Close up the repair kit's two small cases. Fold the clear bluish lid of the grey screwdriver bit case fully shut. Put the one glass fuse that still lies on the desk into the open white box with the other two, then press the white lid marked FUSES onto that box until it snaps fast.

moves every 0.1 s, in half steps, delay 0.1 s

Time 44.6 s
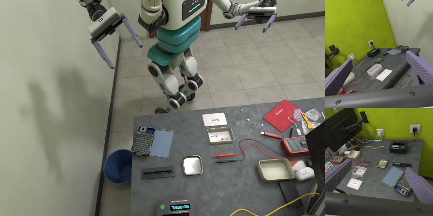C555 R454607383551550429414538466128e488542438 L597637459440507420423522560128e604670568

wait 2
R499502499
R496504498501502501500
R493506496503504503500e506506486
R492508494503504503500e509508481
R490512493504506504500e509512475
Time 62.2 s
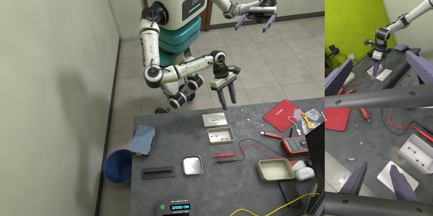C555 R575694381532585459421500438055e481640388 L597637458440507420423522560128e604670568

R591522527499484499500
R578534525499486499500
R556532516500488497500
R534524510500492497500
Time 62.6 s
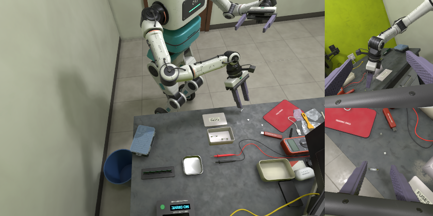C555 R592700386537585462428500430055e495643392 L597637458440507420423522560128e604670568

R515514505
R504504502500498500500
R500500500
hold
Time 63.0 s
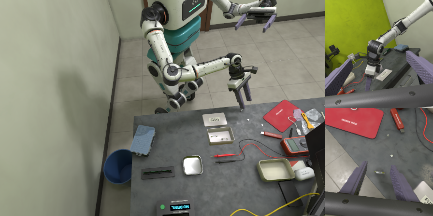C555 R594702387537585462430500429055e496644393 L597637459440507421423522560128e604670568

R500502500
R499516499500498500500
R499530496500496500497
R497538494500496500500
R497538494500496500500
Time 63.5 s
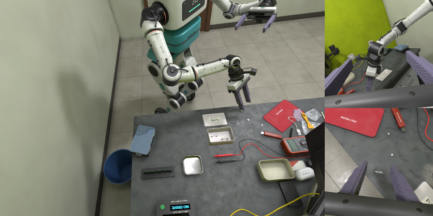C555 R594706386538585463431500428055e495646393 L597637458440507421423522560128e604670568

R500532497
R501524499500498500496
R500520500
R500518500
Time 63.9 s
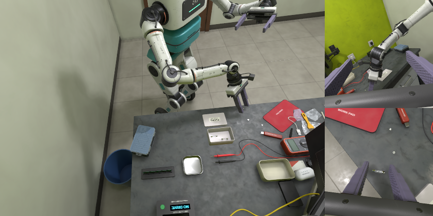C555 R594713385538585464432499426048e495648394 L597637459440507421423522560128e604670568

hold
R500502500
hold
R500500500500500500480
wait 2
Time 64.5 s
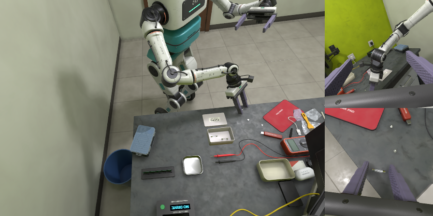C555 R594715385539585464432499426048e495649394 L597637459440507421423522560128e604670568

hold
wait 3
R501500499500500500496
hold
R500500500
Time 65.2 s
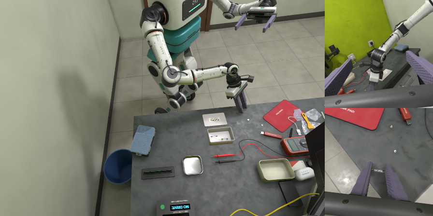C555 R594715385539585464432499426031e495649394 L597637459440507421423522560128e604670568

hold
R499490499500502500500
R499470499500504500500
R497446497501506499500
R493430493500508500500
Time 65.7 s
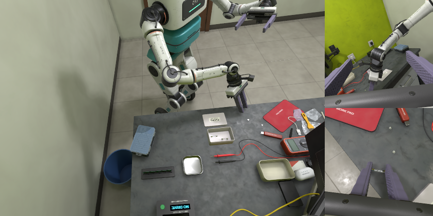C555 R594710385538585463431500428031e495646393 L597637458440507421423522560128e604670568

R482436481500514500500
R467454465501524501500
R454474450501530501500
R447486440500532500500
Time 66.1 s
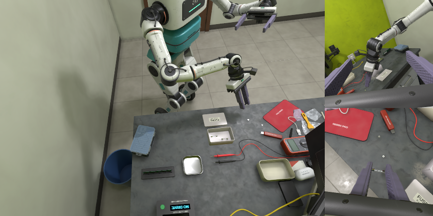C555 R589698379533585459422500438031e492642391 L597637459440507421423522560128e604670568

R443494436500532500500
R441498437501534501500
R441500440501534501500
R440502438499532501500
